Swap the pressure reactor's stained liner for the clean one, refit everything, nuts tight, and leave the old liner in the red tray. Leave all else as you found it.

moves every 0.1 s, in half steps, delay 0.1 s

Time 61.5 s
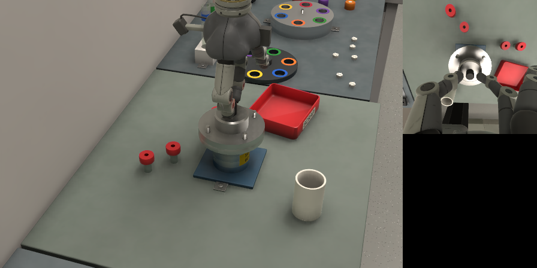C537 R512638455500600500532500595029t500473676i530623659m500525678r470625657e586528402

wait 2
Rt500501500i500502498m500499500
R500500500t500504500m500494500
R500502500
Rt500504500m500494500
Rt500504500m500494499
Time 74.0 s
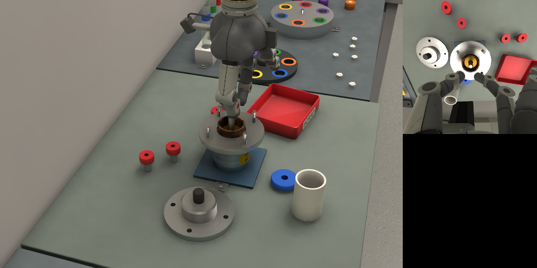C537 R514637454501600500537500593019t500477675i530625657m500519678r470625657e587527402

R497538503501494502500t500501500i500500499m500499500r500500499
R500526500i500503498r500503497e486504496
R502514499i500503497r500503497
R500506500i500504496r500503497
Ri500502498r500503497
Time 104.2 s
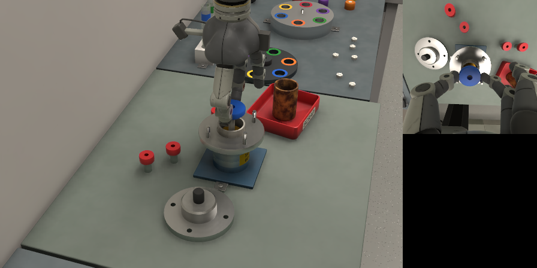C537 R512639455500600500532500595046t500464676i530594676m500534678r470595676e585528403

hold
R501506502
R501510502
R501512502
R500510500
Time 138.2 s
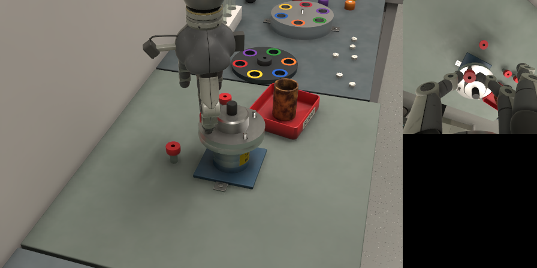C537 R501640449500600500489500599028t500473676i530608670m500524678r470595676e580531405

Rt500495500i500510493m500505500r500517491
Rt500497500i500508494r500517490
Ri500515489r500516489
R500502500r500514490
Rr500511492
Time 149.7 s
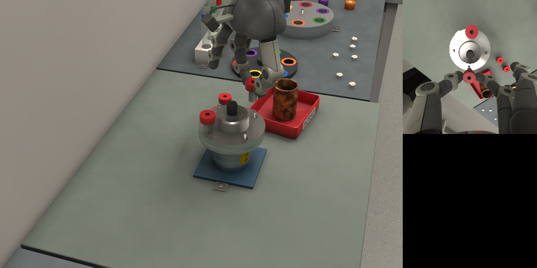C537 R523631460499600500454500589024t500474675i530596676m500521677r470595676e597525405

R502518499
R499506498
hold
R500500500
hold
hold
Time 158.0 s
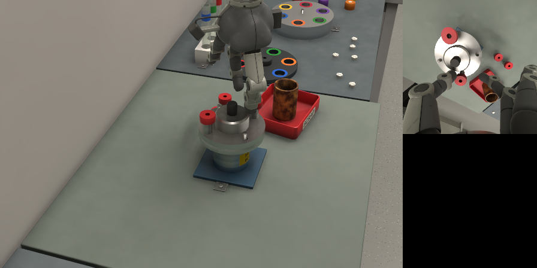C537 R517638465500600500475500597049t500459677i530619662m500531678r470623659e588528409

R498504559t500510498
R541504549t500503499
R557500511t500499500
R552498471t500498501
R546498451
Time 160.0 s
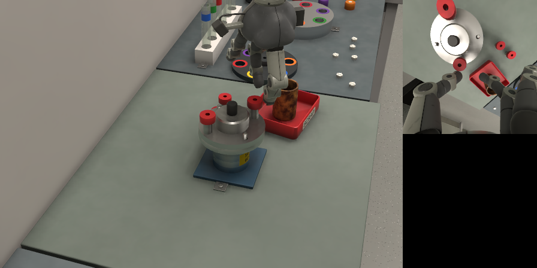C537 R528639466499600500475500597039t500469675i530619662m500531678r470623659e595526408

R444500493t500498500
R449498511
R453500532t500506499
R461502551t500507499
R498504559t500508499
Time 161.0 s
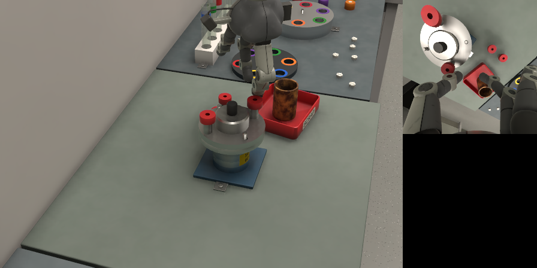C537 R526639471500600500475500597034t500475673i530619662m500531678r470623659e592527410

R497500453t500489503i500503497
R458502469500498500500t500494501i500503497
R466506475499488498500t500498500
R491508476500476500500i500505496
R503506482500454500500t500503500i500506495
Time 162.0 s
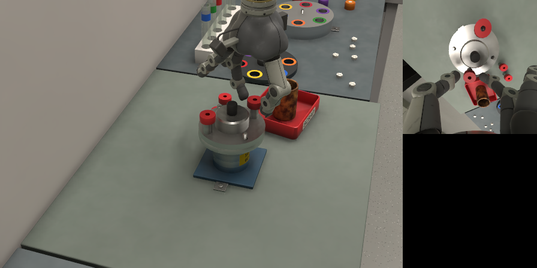C537 R523640460500600500440500580042t500466676i530623659m500531678r470623659e594526407

Ri500503497
Ri500503497
Rt500504500i500504496m500496500r500502498
Rt500505500
R501502502t500505500m500496500
Rt500505500m500496500r500502498
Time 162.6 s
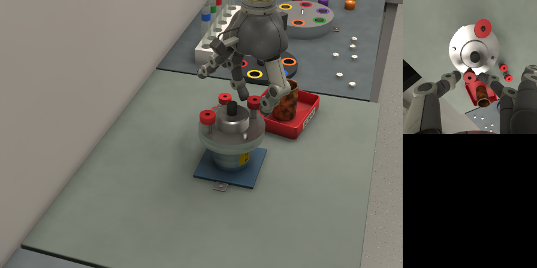C537 R523640460500600499440500580037t500469676i530620661m500529678r470623659e594526408

Rt500505500m500496500
Rt500505500m500496500
Rt500500499m500496500
Rm500496500
Rt500506498i500504496m500493498r500502498
Rt500517495i500501499m500480492r500499501
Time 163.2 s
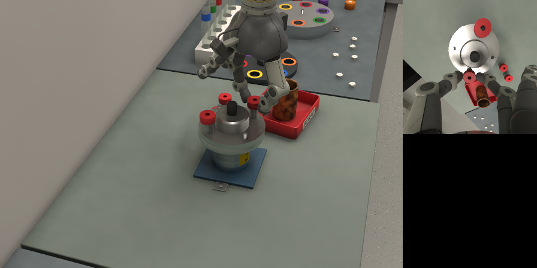C537 R523640460500600500440500580027t500472676i530620661m500523678r470622660e594526408

R500500500500504500500t500526490i500497502m500467484r500496504
R500500500500528500500t500526489i500495504m500465482r500493506
R500498500500552500500i500495504m500464482r500492506
R500498500500562500500i500497502r500492506
R500498500500562500500t500525490i500497502r500493505
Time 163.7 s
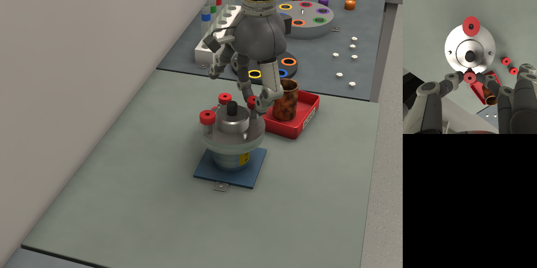C537 R523640460500600500463500593023t500475675i530611668m500522677r470613666e594526407

R500498500500552500500r500494504
R500498500500536500500i500496502r500497502
R502498499499520498500
Ri500496502r500498501
Ri500494503
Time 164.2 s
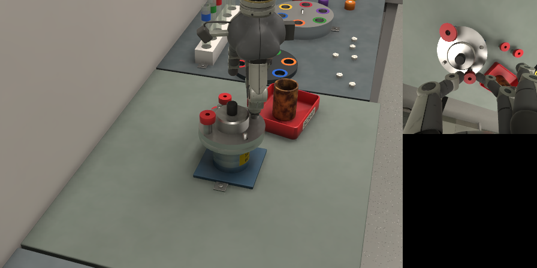C537 R523640460500600500498500600022t500476675i530605671m500522677r470607671e593526407

hold
Rt500518493m500472488r500499501
R504498501500500500500t500506498i500502499m500490497r500501500
R504496501t500499500i500504498m500501500
Rt500498500m500502500
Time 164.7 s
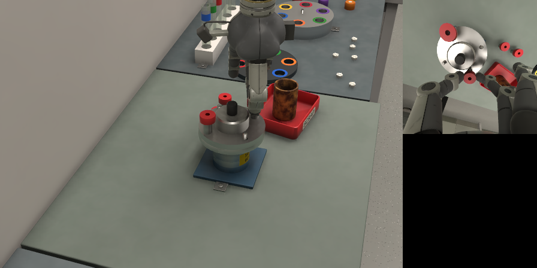C537 R523640460500600500498500600024t500475675i530602673m500523678r470606671e593526407

R502498499t500497500m500503500r500501499
Rt500497500m500503500
Rt500495500i500510493m500504500r500506496
Rt500496500i500515490r500515489
R500496500t500496500i500515489m500504500r500514490
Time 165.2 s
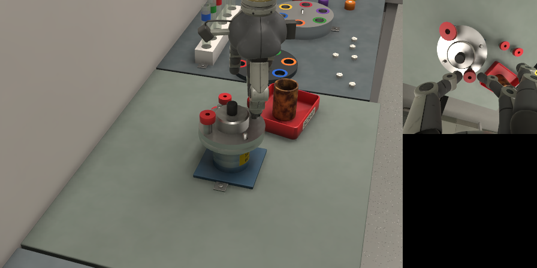C537 R523640460500600500498500600035t500469676i530613666m500528678r470608670e593526407

R500476500t500494500i500510492m500507500
R500456500500498500500i500505495r500513489
R500452506500484500500i500505496
R496456514500470500500
R491468527500466500500i500505496r500505496
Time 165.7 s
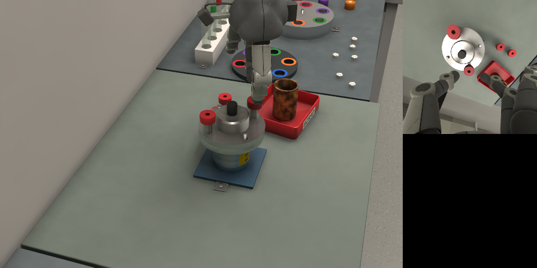C537 R523631461500600500489500599047t500464676i530620661m500534678r470620661e596525406

R487478543500466500500i500504496r500505496
R483492555499466498500
R481502564500466500500r500501499
R480510566500466500500r500501499
R481514566500466500500r500502498
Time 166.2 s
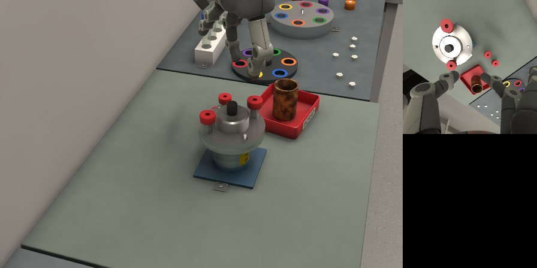C537 R519627475500600500457500590048t500464676i530625657m500535678r470623658e590528411

R481520564500466500500
R480524562501466502500
R482532559502466501500
R484538554502466501500
R487544548501466502500
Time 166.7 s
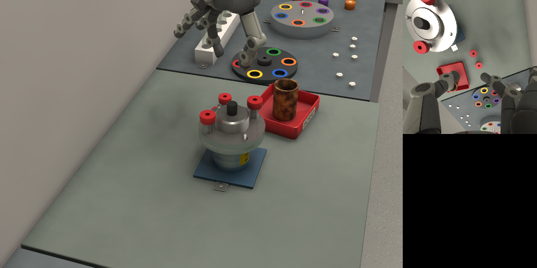C537 R513636494500600499427501568048t500464676i530625657m500535678r470623659e577537426

R489550541501466502500
R492552529502466499500
R492550517502466499500
R496544509501468502500
R499538504501470502500
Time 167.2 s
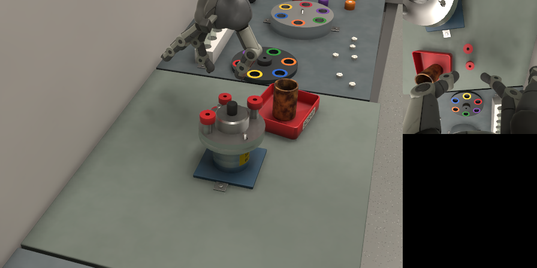C537 R511648501501600500410501543048t500464676i530625657m500535678r470623659e573543433

R501530502501480502500
R499522498
R502512499
R502506499
hold
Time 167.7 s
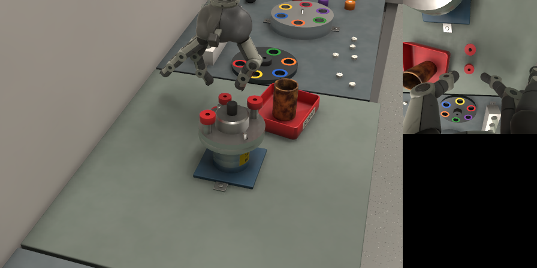C537 R511655502500600499405500532048t500464676i530625657m500535678r470623659e572545436

hold
hold
R500514500t500505500m500495500r500502498
R500530500
R500538500t500505500m500495500
R500536500502500499500t500505500m500495500
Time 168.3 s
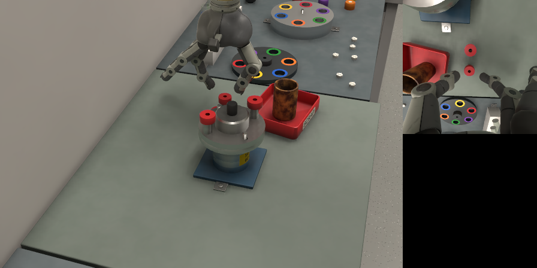C537 R511658501500600499405500532042t500467676i530625657m500531678r470622659e571546437

R500528500t500505500m500495500
R499520498t500505500m500495500
R500510500t500504500m500495500
Rt500504500m500495500
R500500500t500504500m500495500
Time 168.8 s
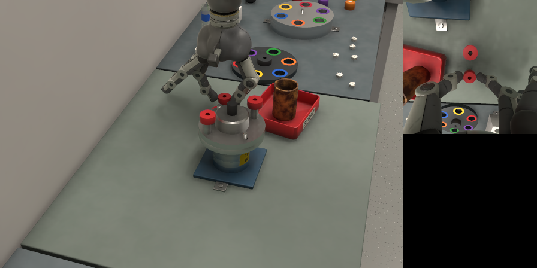C537 R511665501500600500405500532028t500473676i530625657m500524678r470622659e569548438

Rt500503499i500499501m500496498r500502498
Rt500508497i500494505m500488495r500499501
Rt500513495i500493506m500480492r500495504
R500496500500498500500t500513495i500492506m500479492r500492506
R501480496500492500500t500513495i500492506r500491507
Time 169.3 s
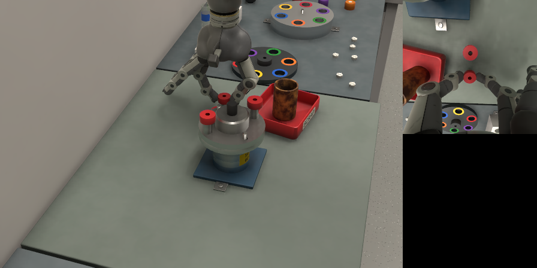C537 R511665501500600500405500532024t500475675i530620660m500522677r470620661e569548438

R501462489500484500500i500492506r500492506
R504446472500476500500i500492505r500492505
R507436452500468500500t500513496i500492505r500496503
R507430438499464498500i500492505r500497502
R507430431499464498500i500492505r500496502
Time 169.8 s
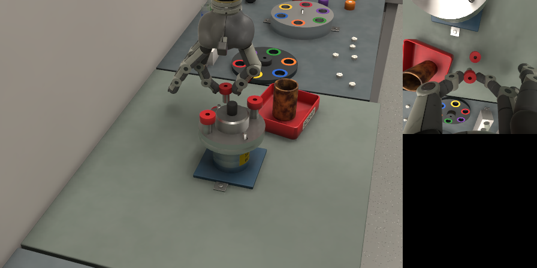C537 R511654495500600501401499514023t500476675i530608669m500522677r470608670e575541433

R506432427499464498500i500492504r500499500
R510432426498466499500i500492504r500499501
R509434424498466499500i500494503r500496502
R509438424499464498500r500497502
R508440421499464498500r500500499
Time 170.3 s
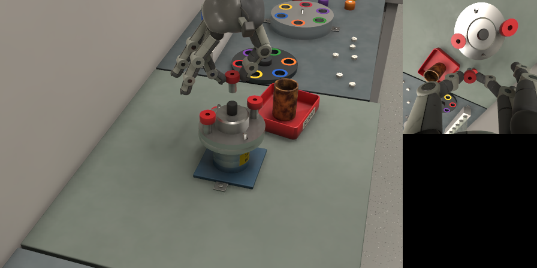C537 R514635475500600500402500479023t500476675i530596675m500522677r470605672e588530419

R510444418498464499500r500499500
R510456418498464499500
R510470418498466499500r500495502
R508496427499466498500
R506524442500464500500r500495502
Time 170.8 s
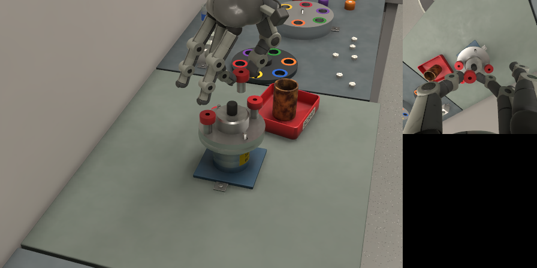C537 R517622453500600500415500447023t500476675i530595676m500522677r470601674e600524407

R502546464498464501500
R501554481498466499500
R500548494499474498500
R501534498500484500500
R502518499501492502500
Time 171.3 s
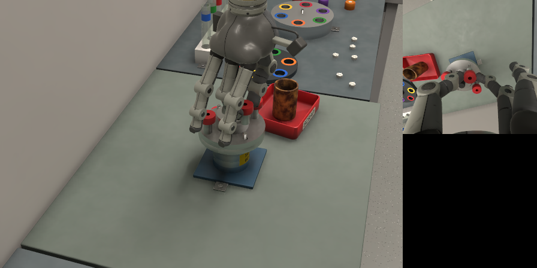C537 R517633443501600500437501423023t500476675i530595676m500522677r470596676e600524405

R501506502
hold
R500500500
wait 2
R502504499
R504508499
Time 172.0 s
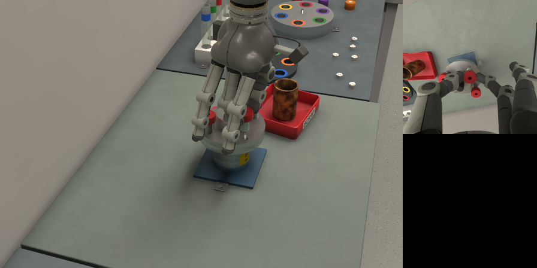C537 R518635443500600501439500420023t500476675i530595676m500522677r470596676e599524406

R502508501
R501508502
R500508500
R500508500
R502510499
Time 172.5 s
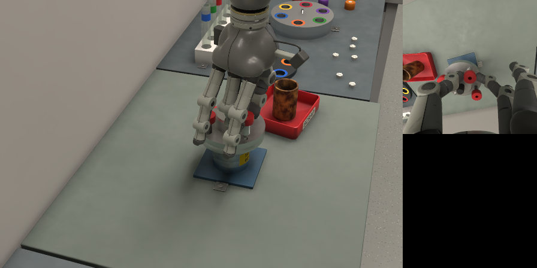C537 R518638443500600501439500420023t500476675i530595676m500522677r470596676e599524406

R502508499500504500500
R500504500500528500500
R500502500498548501500
R502500499500534500500
hold
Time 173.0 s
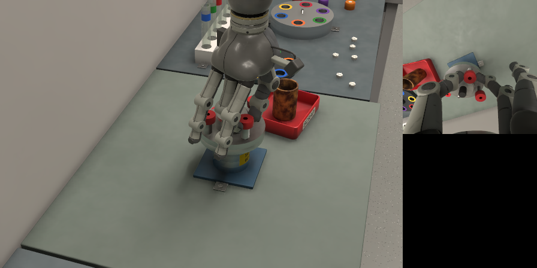C537 R518639443500600500425500434023t500476675i530595676m500522677r470596676e598525406

R501500498499502498500
hold
R502500499500500500500
hold
Rt500510497m500484495r500499501
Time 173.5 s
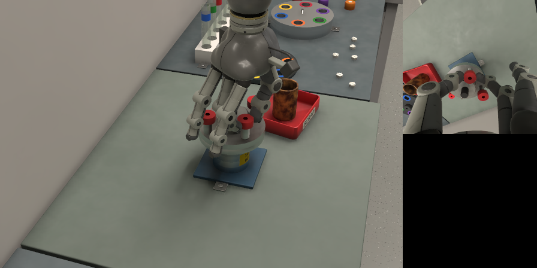C537 R518639443500600500422500438023t500476675i530595676m500522677r470596676e598525406

R500500500t500503499m500494499r500499500
R498498501t500499500m500501500r500500499
R498498501t500498500m500502500r500501500
R498496499t500497500m500503500r500501500
R495494497t500496500m500504500
R493494491t500493500i500515492m500506500r500514493
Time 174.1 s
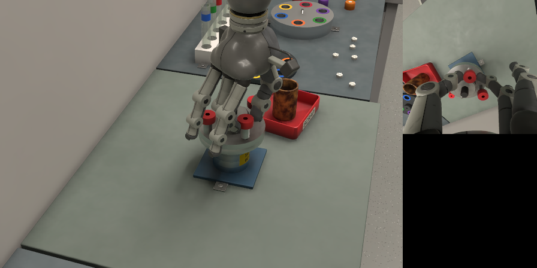C537 R518639443500600500422500438029t500473676i530595676m500525678r470596676e598525406

R492494471t500493500i500517491m500505500r500519489
R488496451t500494499i500520487r500516490
R479498442i500515489m500502500r500512491
R469498449t500504499i500512491r500511491
R459500487t500508499i500508494
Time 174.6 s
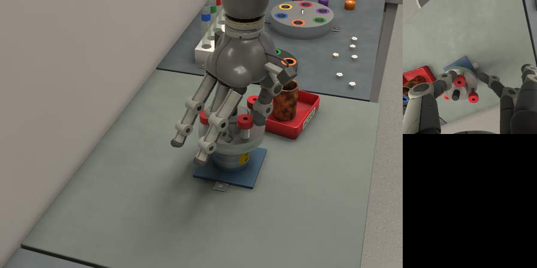C537 R515638435500600500421500438050t500458676i530616664m500531678r470615664e598524404

R460500528t500508499r500505495
R473502549t500505499i500501499r500503498
R489500555t500500501
R510500555t500495502i500501499
R526502553t500491503i500502498
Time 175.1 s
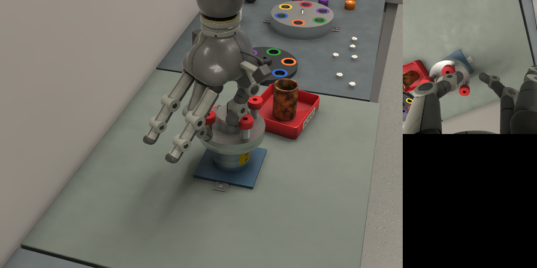C537 R507637438500600500421500438033t500475673i530623659m500531678r470625657e591527408

R541502519t500487504
R543504475t500488503
R528504454t500492502i500503497
R510506449
R490504445t500503500
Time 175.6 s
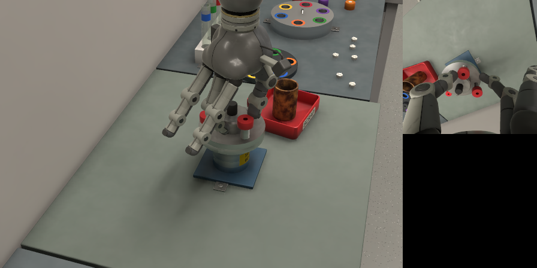C537 R515638441500600501422500438050t500459677i530623659m500531678r470625657e597525406

R476502445t500508499
R464502483t500512498
R461502532t500512498
R475500551
R489498555
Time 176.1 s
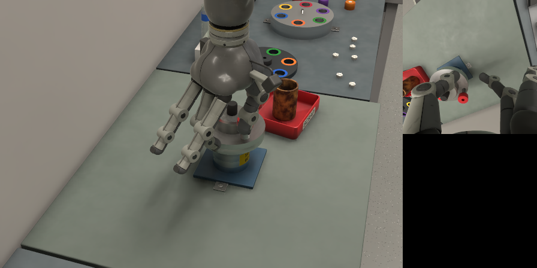C537 R509638433501600500421501438040t500469675i530622659m500531678r470625657e593526406

R510500555t500494502
R524502555t500490502
R539502520t500486503
R540504472t500487503
R526502453
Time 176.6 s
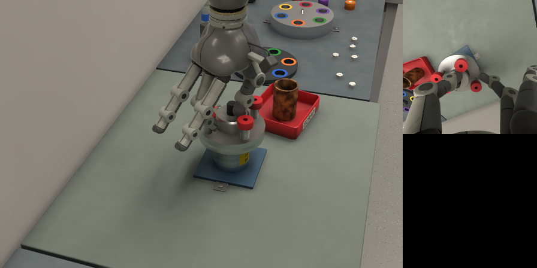C537 R511638445500600500422500438039t500469675i530622659m500531678r470625657e593526409

R512506449
R493506446t500506499
R476502445t500510499
R463500481t500514498
R463500529t500513498
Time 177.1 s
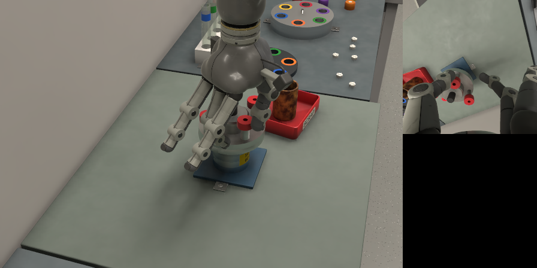C537 R513638432500600500421500438051t500457677i530622659m500531678r470625657e597525404

R475500551t500506499
R490500553
R509500554t500494502
R524502554t500490502
R539502520t500486503
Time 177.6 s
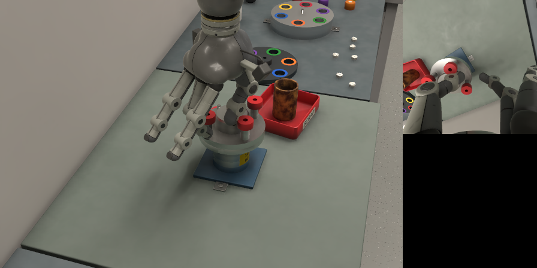C537 R508638443500600500422500438032t500477673i530622659m500531678r470625657e591527410

R540504472t500486503
R526502453t500491502
R512506449
R493506446t500504500
R478502446t500509499
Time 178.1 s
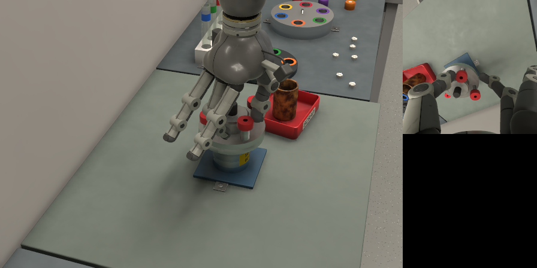C537 R515639437500600501421501438054t500454677i530622659m500531678r470625657e597525405

R463500481t500513498
R462502526t500513498
R477502536t500509498
Rt500502500
R500500508t500497501
